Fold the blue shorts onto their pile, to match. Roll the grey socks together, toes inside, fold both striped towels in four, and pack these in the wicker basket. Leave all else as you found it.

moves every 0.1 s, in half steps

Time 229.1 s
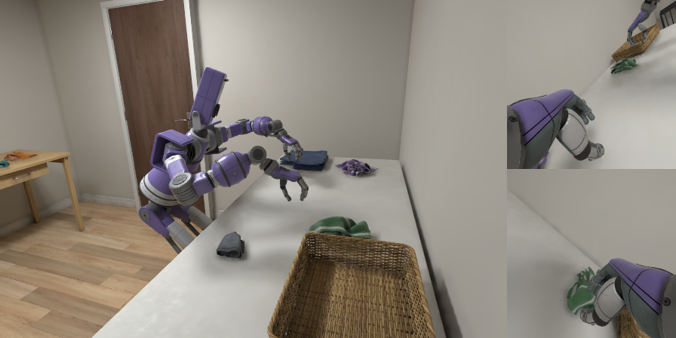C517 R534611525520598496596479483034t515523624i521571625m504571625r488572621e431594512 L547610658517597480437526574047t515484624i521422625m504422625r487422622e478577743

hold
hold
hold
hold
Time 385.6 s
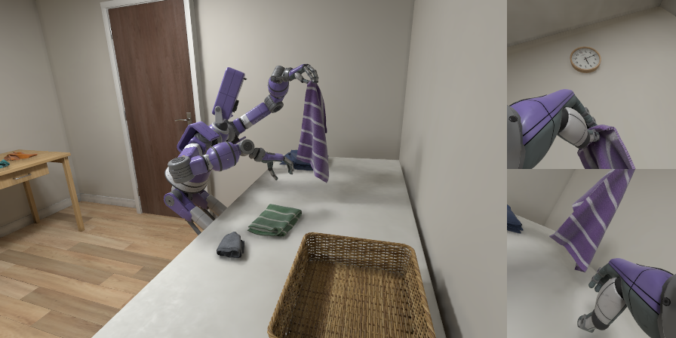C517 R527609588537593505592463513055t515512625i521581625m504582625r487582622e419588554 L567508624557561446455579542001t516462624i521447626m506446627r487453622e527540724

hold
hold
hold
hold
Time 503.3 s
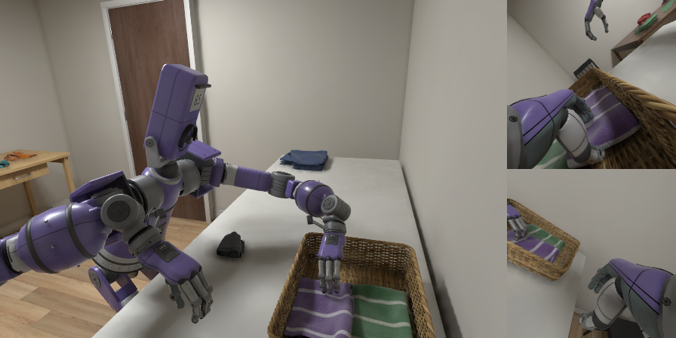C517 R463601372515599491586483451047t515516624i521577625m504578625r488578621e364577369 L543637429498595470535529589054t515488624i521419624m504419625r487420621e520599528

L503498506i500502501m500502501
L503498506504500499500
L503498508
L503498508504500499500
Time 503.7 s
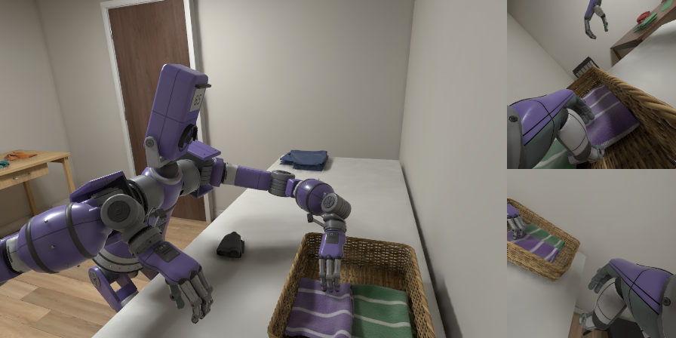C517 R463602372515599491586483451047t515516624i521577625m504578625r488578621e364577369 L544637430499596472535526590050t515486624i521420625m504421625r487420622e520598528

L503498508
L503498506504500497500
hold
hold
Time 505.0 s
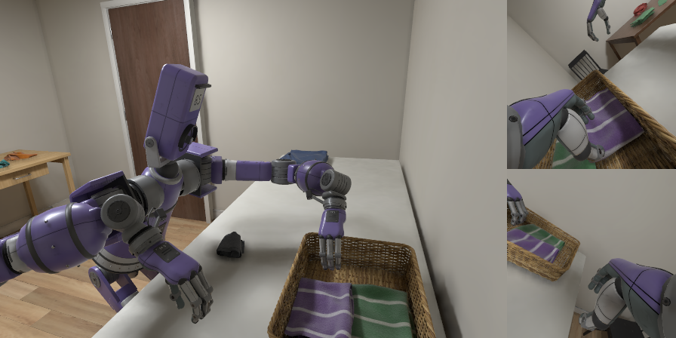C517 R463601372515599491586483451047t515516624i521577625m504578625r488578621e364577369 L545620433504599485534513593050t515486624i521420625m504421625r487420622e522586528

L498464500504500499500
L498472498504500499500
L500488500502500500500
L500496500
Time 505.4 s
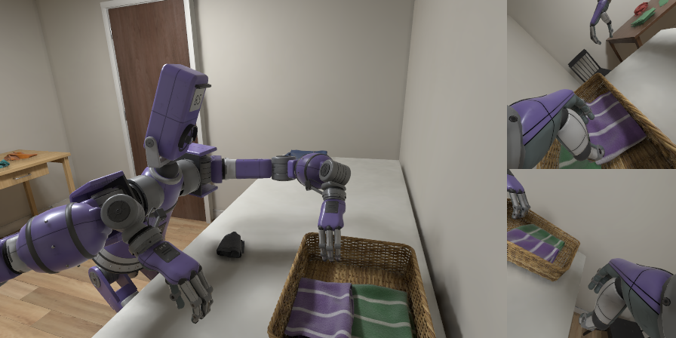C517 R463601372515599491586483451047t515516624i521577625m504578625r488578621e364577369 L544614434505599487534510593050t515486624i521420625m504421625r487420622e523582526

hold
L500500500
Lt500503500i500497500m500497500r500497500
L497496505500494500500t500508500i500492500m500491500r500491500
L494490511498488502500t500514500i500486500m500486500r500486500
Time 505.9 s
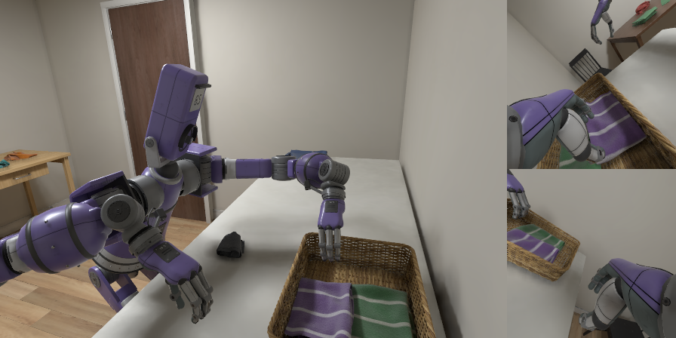C517 R463602372515599491586483451047t515516624i521577625m504578625r488578621e364577369 L544613434505599487532511594060t515490624i521415625m504416626r487415622e523582527

L491482518498478502500t500517500i500484500m500483500r500484500
L487476521498472502500t500518499i500486500m500482500r500483500e496480545
L488476523498470502500t500514498i500490499m500486499r500490500
L488478524496470503500i500493499r500492499
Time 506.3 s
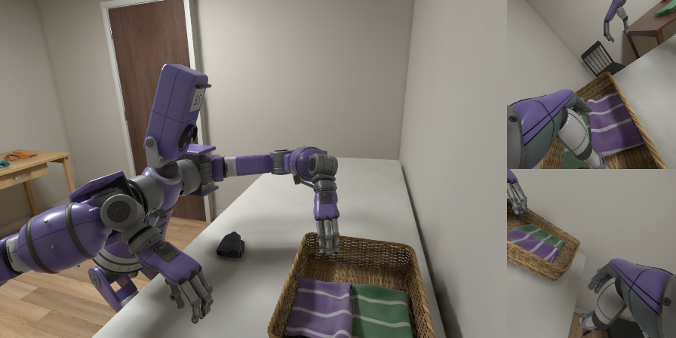C517 R463602372515599491586483451047t515516624i521577625m504578625r488578621e364577369 L541609438506599487513512598096t515511623i521398625m504395625r487397622e522579535

L486482525496470503500i500495499m500497500r500496499
L486486523498470502500
L486492523499470504500
L488496523499470504500
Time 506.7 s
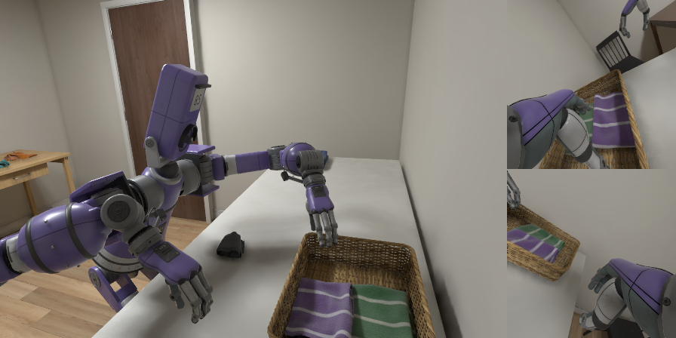C517 R463602372515599491586483451047t515516624i521577625m504578625r488578621e364577369 L539606443506599486491514599096t515512623i521395624m504394626r487394621e520577544

L486500523498470502500
L485500521498470502500
L486500523500468502500e490484526
L486500523500470502500
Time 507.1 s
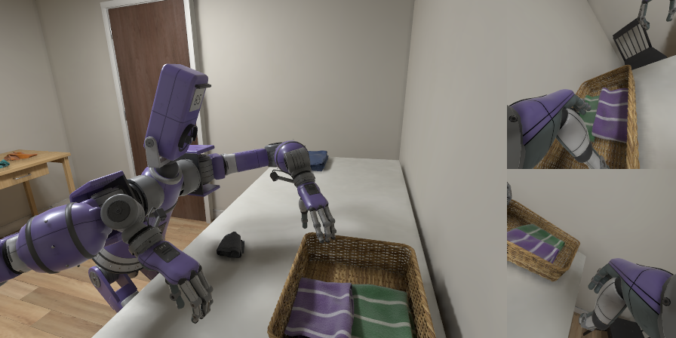C517 R463601372515599491586483451047t515516624i521577625m504578625r488578621e364577369 L536606448508599488469514594096t515512623i521395624m504394626r487394621e518575550

L485500521500470502500
L485502521498468502500
L485502521498468500500
L485502521500470502500
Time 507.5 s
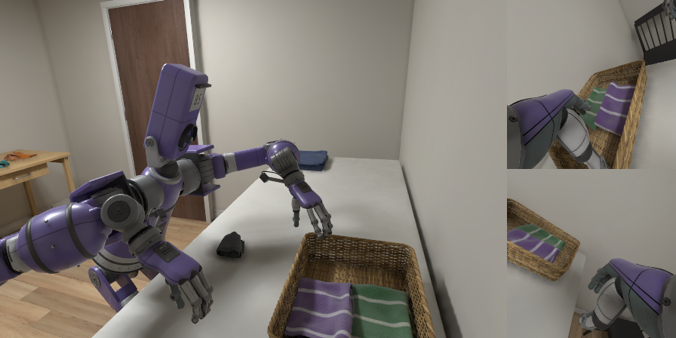C517 R463602372515599491586483451047t515516624i521577625m504578625r488578621e364577369 L533607453510599488449515585096t515512623i521395624m504394626r487394621e517574553

L485502521500470502500
L485502521498470502500
L485504521498470502500
L485504521500470502500
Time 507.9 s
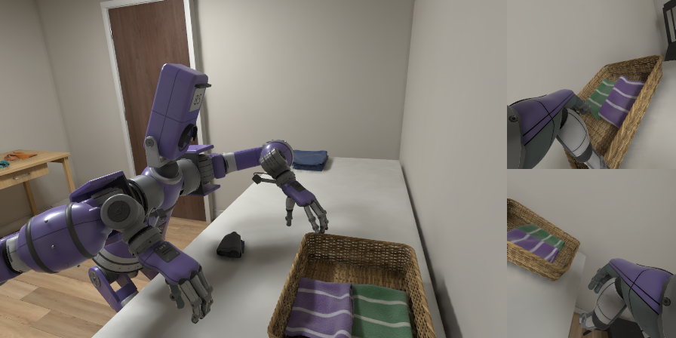C517 R463601372515599491586483451047t515516624i521577625m504578625r488578621e364577369 L530607457511599490432515572096t515512623i521395624m504394626r487394621e516574555

L483504519500470502500
L483504519500470502500
L485506517500472502500e504492491
L489506516500476500500e503492491
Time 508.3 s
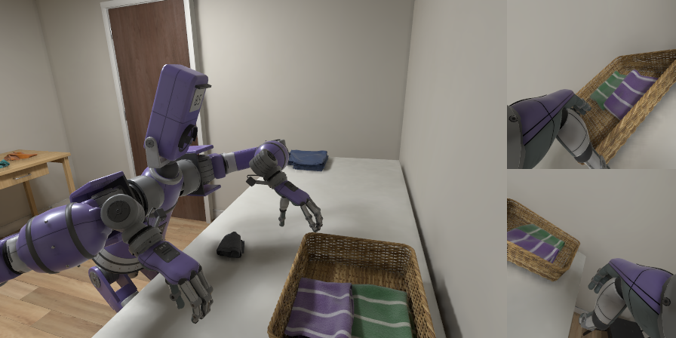C517 R463602372515599491586483451047t515516624i521577625m504578625r488578621e364577369 L527609461512599492418514556096t515512623i521395624m504394626r487394621e517573553

L492504512500482500500e503496493
L493502507500488500500e503498491
L497504505500494502500e501500494
Le500500498
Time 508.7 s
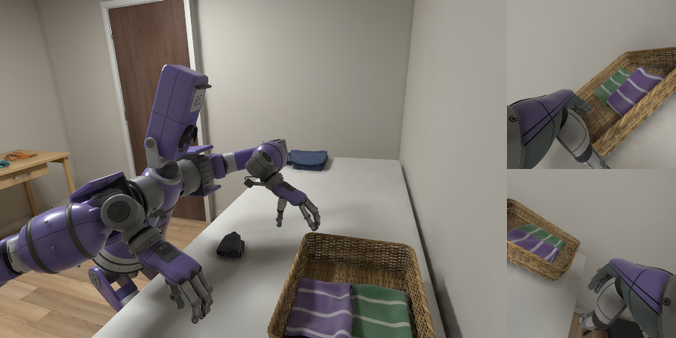C517 R463602372515599491586483451047t515516624i521577625m504578625r488578621e364577369 L526609463512599493414514549096t515512623i521395624m504394626r487394621e517573552

hold
hold
hold
B496499502
B486496506
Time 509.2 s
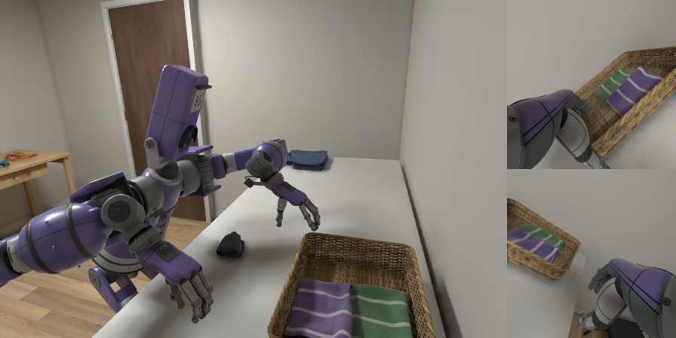C517 R463602372514599491586483451047t515516624i521577625m504578625r488578621e364577369 L526609463512599493414514549096t515512623i521395624m504394626r487394621e517573552

B473492511
B461488516
B452484520
B443481523
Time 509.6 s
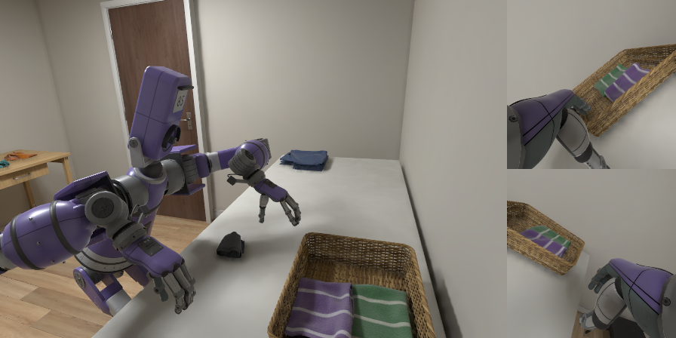C517 R452602379515599492588483456047t515516624i521577625m504578625r488578621e355577371 L510609473512599493412513545096t515512623i521395624m504394626r487394621e500573560

B438480525
B437480526
L500500500 B438480526
B443481524
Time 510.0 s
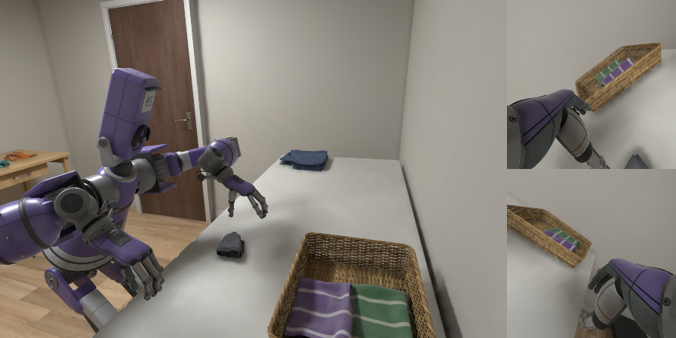C517 R433601388516599493591483462047t515516624i521577625m504578625r488578621e337577373 L484609486513599494409514538096t515512623i521395624m504394626r487394621e468573573

B449483521
B458486517
B469490513
B482494508
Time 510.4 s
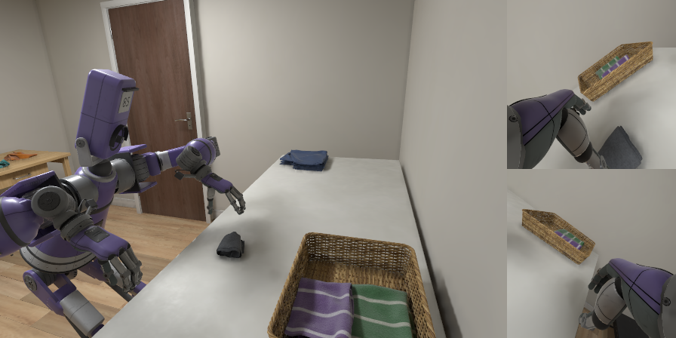C517 R421601393516598494593483466047t515516624i521577625m504578625r488578621e325577374 L467609493513599495407514534096t515512623i521395624m504394626r487394621e445573579

hold
hold
hold
hold
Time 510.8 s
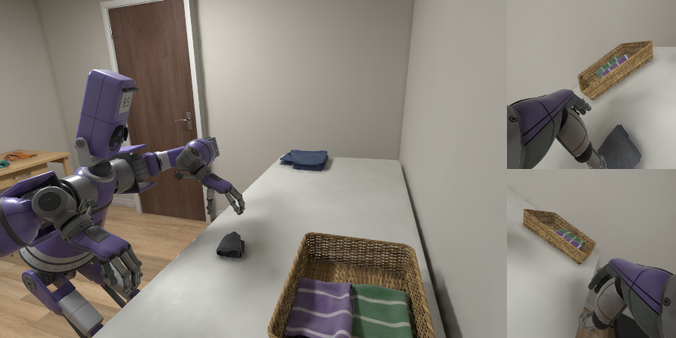C517 R421602393516599494593483467047t515516624i521577625m504578625r488578621e324577374 L467609493513599495407514534096t515512623i521395624m504394626r487394621e443573580

hold
hold
hold
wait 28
L504512499500496502500
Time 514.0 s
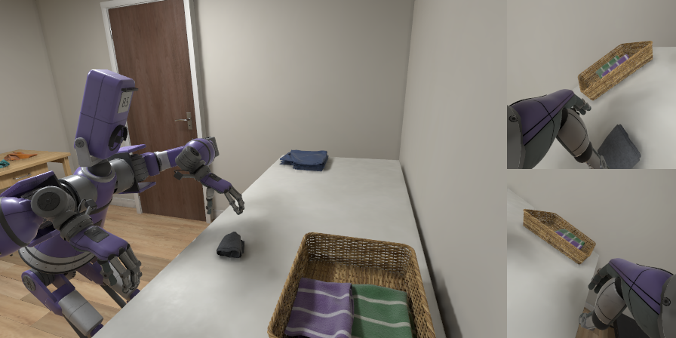C517 R421601393516599494593483467047t515516624i521577625m504578625r488578621e324577374 L467609493513599495407514534096t515512623i521395624m504394626r487394621e443573580

L508526499501492504500
L510544500501486506500
L512554500503482508500
L512560500504482509500
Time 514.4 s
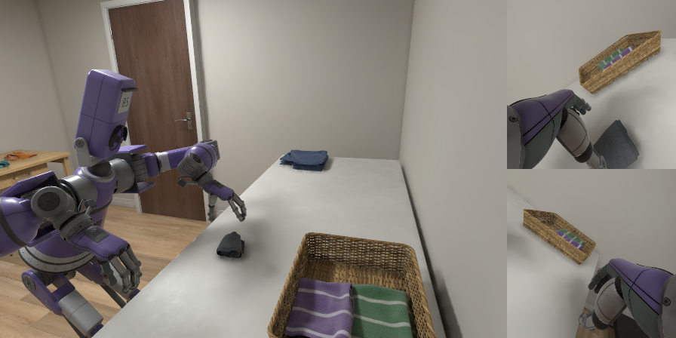C517 R421601393516599494593483467047t515516624i521577625m504578625r488578621e324577374 L469617493509600497404510526096t515512623i521395624m504394626r487394621e445576577

L512560498502482510500
L510560498502482510500e511520480
L508560499501482508500e510518478
L506562499503488506500
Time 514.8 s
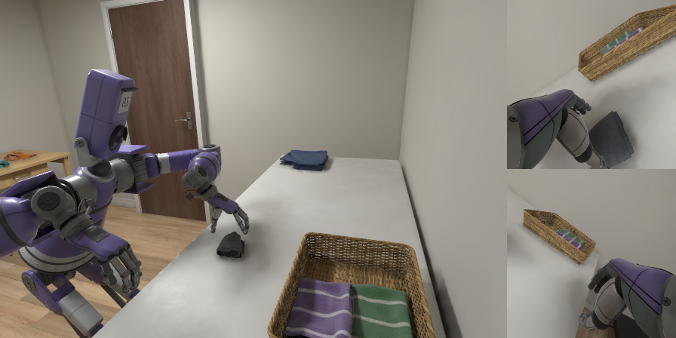C517 R421602393516599494593483467047t515516624i521577625m504578625r488578621e324577374 L470629493502600499401503513096t515512623i521395624m504394626r487394621e447580573

L502560500501494504500
L500556500501496504500
L500548500
L500536500
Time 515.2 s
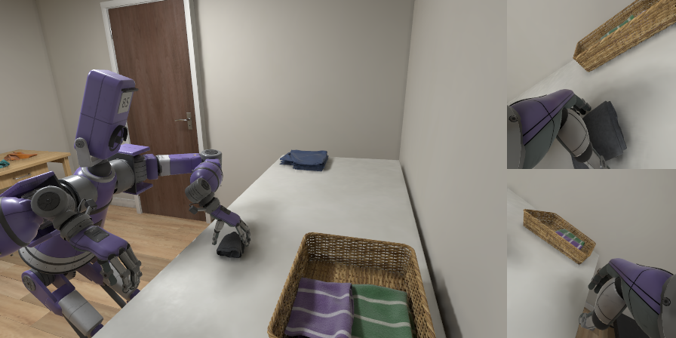C517 R421601393516599494593483467047t515516624i521577625m504578625r488578621e324577374 L471641493500600500400500509096t515512623i521395624m504394626r487394621e448586571

L500526500
hold
hold
hold
L500500500
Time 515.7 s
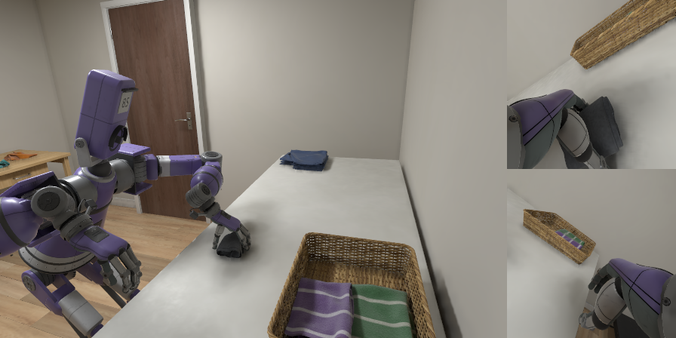C517 R421601393516599494593483467047t515516624i521577625m504578625r488578621e324577374 L471644493500600500400500510096t515512623i521395624m504394626r487394621e448588571

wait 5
Lt500492502i500502501m500502500r500503500
Lt500486502i500508501m500508500r500509500
Lt500483502i500512501m500512500r500513500
Lt500487500i500513500m500511500r500513500
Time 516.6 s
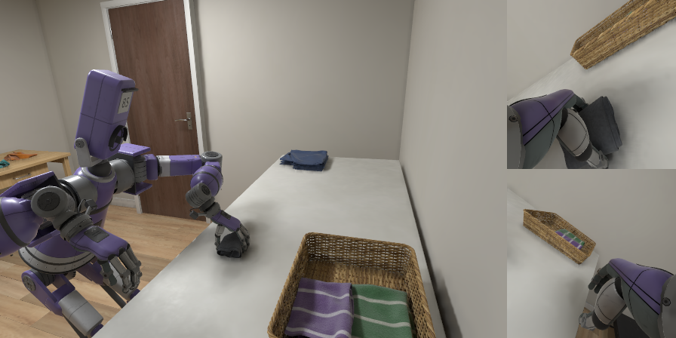C517 R421601393516599494593483467047t515516624i521577625m504578625r488578621e324577374 L471644493500600500400500510079t515498625i521405626m504403626r487404621e448588571

Lt500490500i500511500m500511500r500513500
Lt500490500i500511500m500512500r500513500
Lt500487500i500512500m500512500r500513500
Lt500488500i500511500m500512500r500512500
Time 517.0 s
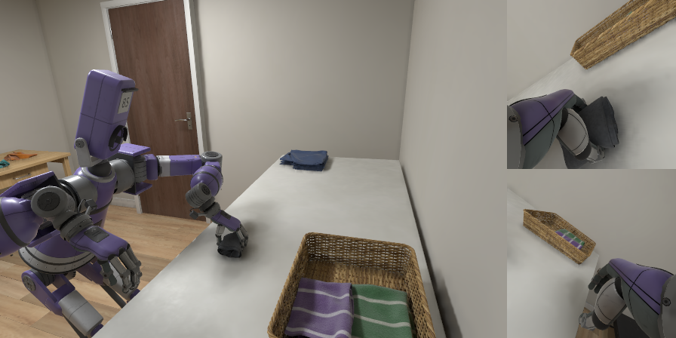C517 R421601393516599494593483467047t515516624i521577625m504578625r488578621e324577374 L471644493500600500400500510053t515485625i521419625m504417626r487420621e448588571

Li500510500m500512500r500505500
Lt501489498i500507499m500504499r500503500
Lt503473493i500516497m500508498r500504500
Lt504462486i500522494m501511496r500506500
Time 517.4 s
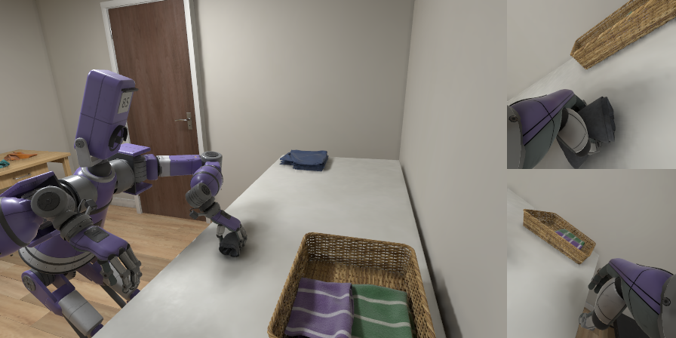C517 R421601393516599494593483467047t515516624i521577625m504578625r488578621e324577374 L471644493500600500400500510024t516467622i521431624m504426624r487426621e448588571

Lt503472490i500518496m501511498r500506500
Lt501489496i500510498m500507499r500507500
Lt500499501i499507499m500503501r500506500
Lt499502502i499506500r500506500
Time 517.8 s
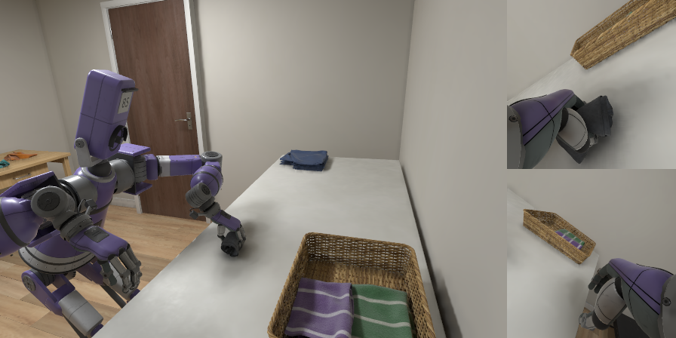C517 R421601393516599494593483467047t515516624i521577625m504578625r488578621e324577374 L471644493500600500400500510013t517461621i521434624m504433624r487433621e448588571

Lt499504502i500504500r500505500
Lt499503502r500504500
Lt499503501m500501500r500504500
Lt500502501i500502500m500500501
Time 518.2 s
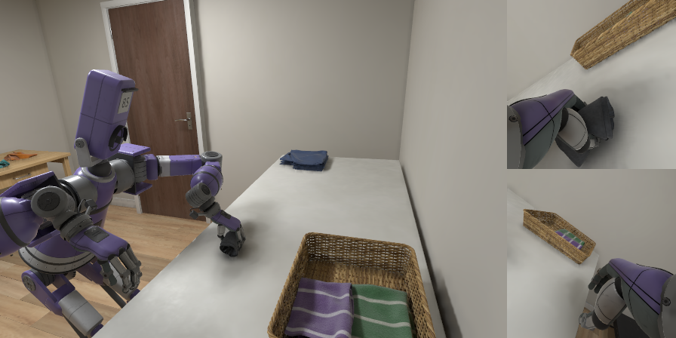C517 R421601393516599494593483467047t515516624i521577625m504578625r488578621e324577374 L471644493500600500400500510017t515467623i521435625m504434624r487438622e448588571

Lt500502501i500501500
hold
Lm500501500
Lr500501500
hold
hold
Lr500501500
hold
Lt499500500
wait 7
L502502500
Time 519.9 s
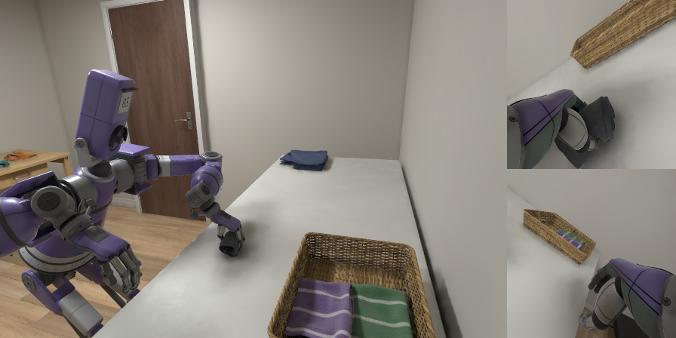C517 R421601393516599494593483467047t515516624i521577625m504578625r488578621e324577374 L471644493500600500400500510020t515470624i521435625m504435625r487440622e448588571

hold
hold
hold
L500486500500502498500
L500470500
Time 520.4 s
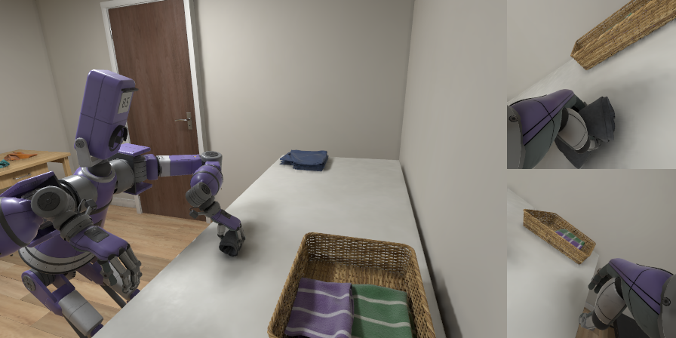C517 R421602393516599494593483467047t515516624i521577625m504578625r488578621e324577374 L471642493500600500401500510020t515470625i521436625m504435625r487440622e448588571

L502450498500502498500e501470506
L506438497499504496500t500499500e501464504
L511430494499506496500e500464502
L515432493500508498500e499470504
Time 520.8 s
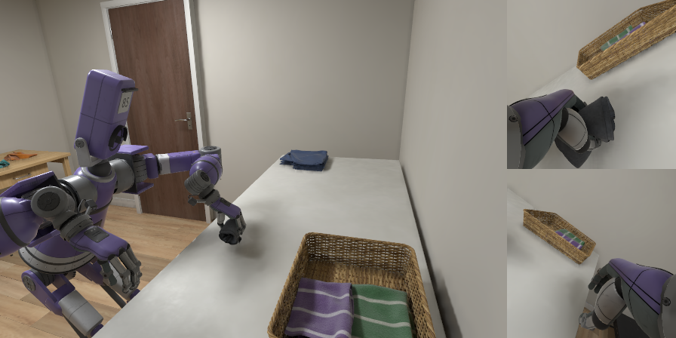C517 R421601393516599494593483467047t515516624i521577625m504578625r488578621e324577374 L473630492503600500401503513020t515470625i521436625m504435625r487440622e448582572

L523434490500508498500e500468500
L528438489500506498500
L532440486499506496500
L536442483499508496500
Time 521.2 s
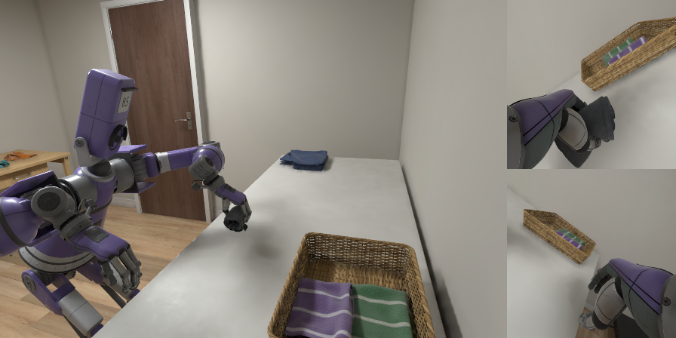C517 R421602393516599494593483467047t515516624i521577625m504578625r488578621e324577374 L479617490505600499402505519020t515470625i521436625m504435625r487440622e448576571

L541450480499510496500
L549456479499510496500
L555462478499510496500
L555468478499508496500
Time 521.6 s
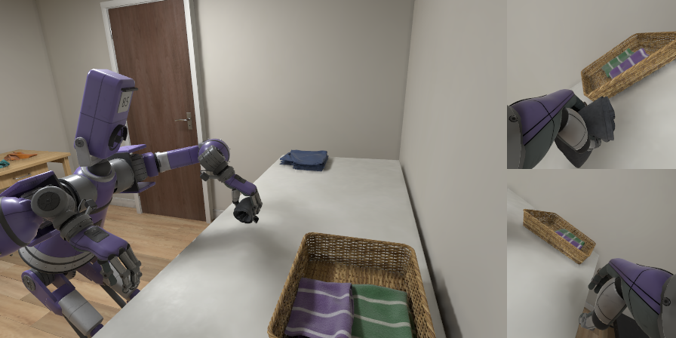C517 R421601393516599494593483467047t515516624i521577625m504578625r488578621e324577374 L489608485507600498404507525020t515470625i521436625m504435625r487440622e449573567

L553474478499508496500e506486479
L547482481498506498500
L536488485500506498500
L526494489500504498500
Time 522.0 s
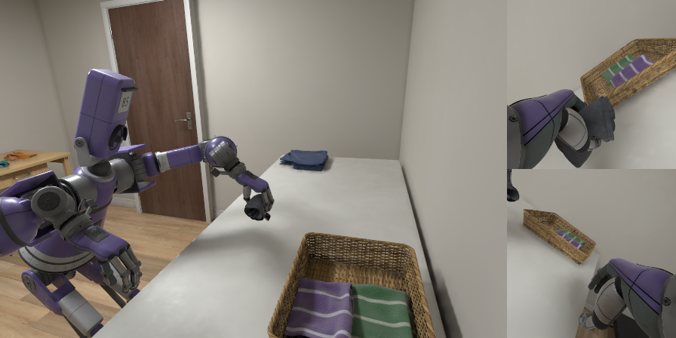C517 R421601393516599494593483467047t515516624i521577625m504578625r488578621e324577374 L498605482508600498405508530020t515470625i521436625m504435625r487440622e450571563

L513496496
hold
L500500500
hold
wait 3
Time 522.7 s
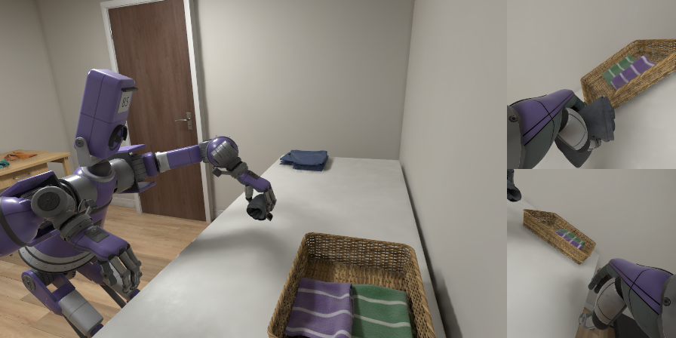C517 R421601393516599494593483467047t515516624i521577625m504578625r488578621e324577374 L499604481508600497405509530020t515470625i521436625m504435625r487440622e451571562

B501500500
B502500500
B503499500
B504499500
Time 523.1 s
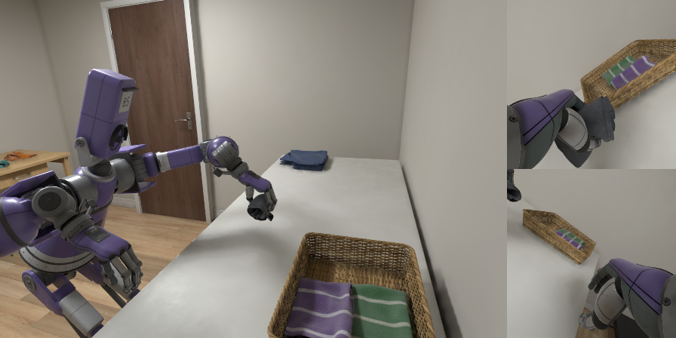C517 R422601393516599494593483467047t515516624i521577625m504578625r488578621e324577373 L500604481508600497405509530020t515470625i521436625m504435625r487440622e451571562

B506499500
B507499500
B509498500
B509498500
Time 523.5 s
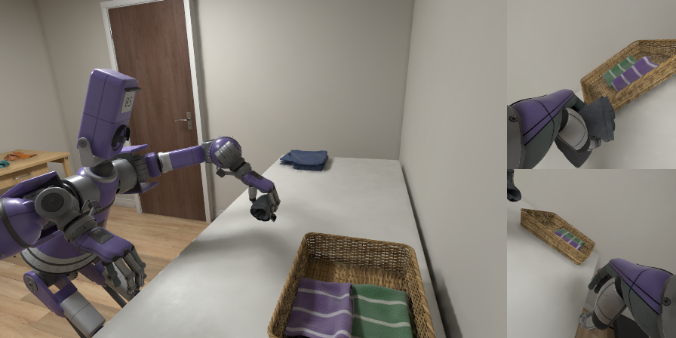C517 R424601391516599494593483467047t515516624i521577625m504578625r488578621e327577372 L502604479508600497405509530020t515470625i521436625m504435625r487440622e454571560

B510498500
B510498500
B511498500
B511498500
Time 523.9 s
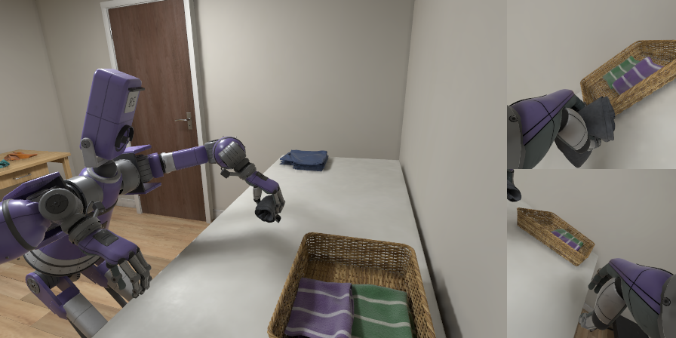C517 R428601389516599494593483467047t515516624i521577625m504578625r488578621e330577370 L506604477508600497405509530020t515470625i521436625m504435625r487440622e457571558

B511498500
B510498500
B509498500
B508498500
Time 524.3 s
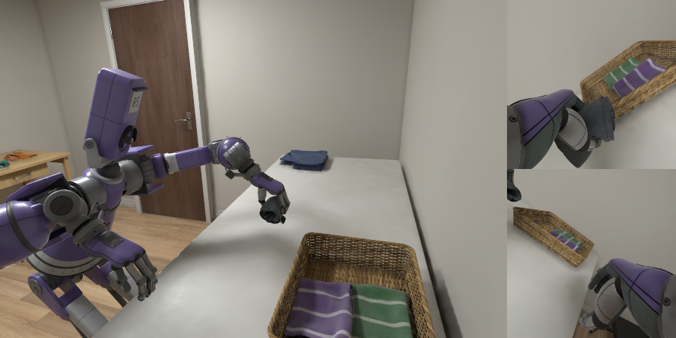C517 R432602387516599494593483467047t515516624i521577625m504578625r488578621e334577367 L510604475508600497405509530020t515470625i521436625m504435625r487440622e461571556

B507498500
B506499500
B505499500
B503499500
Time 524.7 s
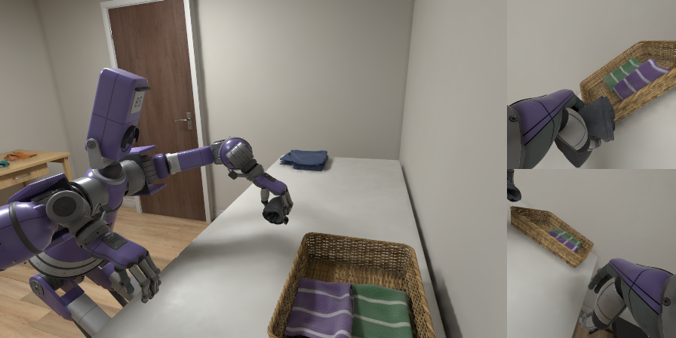C517 R434601385516599494593483467047t515516624i521577625m504578625r488578621e336577366 L512604473508600497405509530020t515470625i521436625m504435625r487440622e463571554

B502500500
hold
B502500500
B503499500
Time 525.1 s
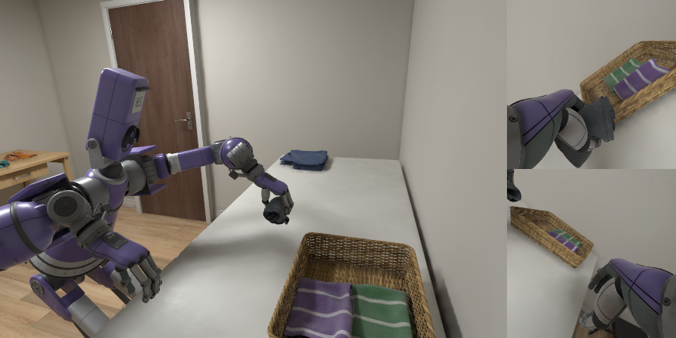C517 R434601385516599494593483467047t515516624i521577625m504578625r488578621e337577366 L512604473508600497405509530020t515470625i521436625m504435625r487440622e464571554

B505499500
B506499500
B507498500
B508498500
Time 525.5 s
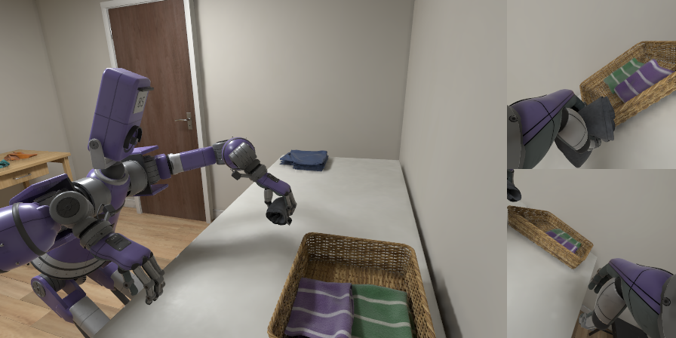C517 R437601384516599494593483467047t515516624i521577625m504578625r488578621e339577364 L515604472508600497405509530020t515470625i521436625m504435625r487440622e466571553

B509498500
B510498500
B511498500
B511498500
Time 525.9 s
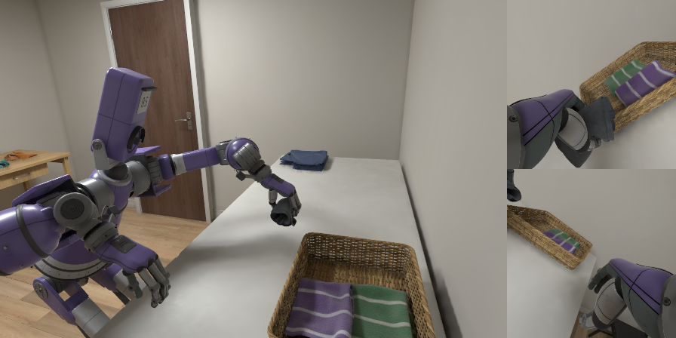C517 R440601381516599494593483467047t515516624i521577625m504578625r488578621e342577362 L518604470508600497405509530020t515470625i521436625m504435625r487440622e469571551

B510498500
B510498500
B510498500
B509498500
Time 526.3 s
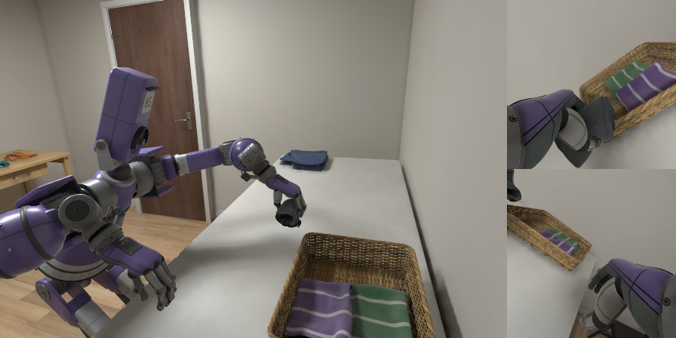C517 R444601379516599494593483467047t515516624i521577625m504578625r488578621e346577360 L522604467508600497405509530020t515470625i521436625m504435625r487440622e473571548

B508498500
B507498500
B505499500
B504500500
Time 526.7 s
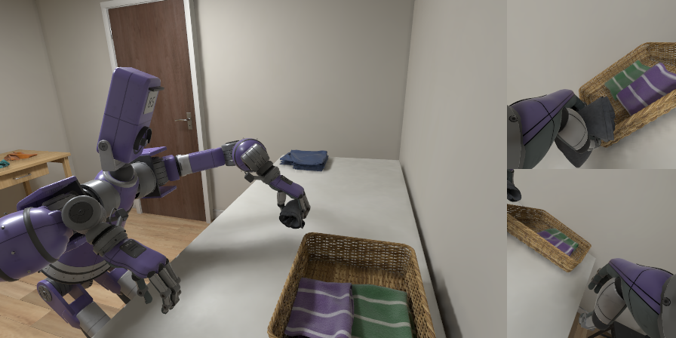C517 R446602378516599494593483467047t515516624i521577625m504578625r488578621e349577358 L524604466508600498405508530020t515470625i521436625m504435625r487440622e476571547

hold
hold
B501499500
B502499500
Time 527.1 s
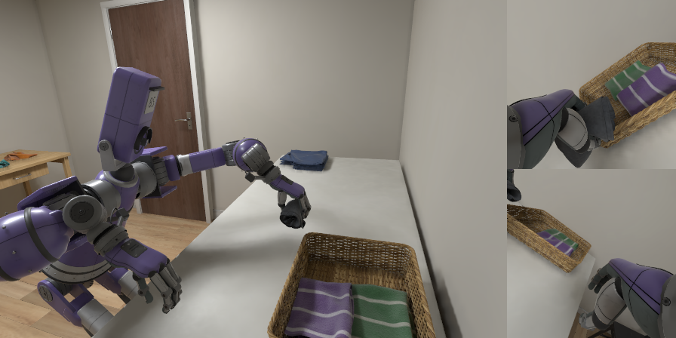C517 R446601378516599494593483467047t515516624i521577625m504578625r488578621e349577358 L525604466508600497405509530020t515470625i521436625m504435625r487440622e476571546

B504499500
B506499500
B507499500
B508498500
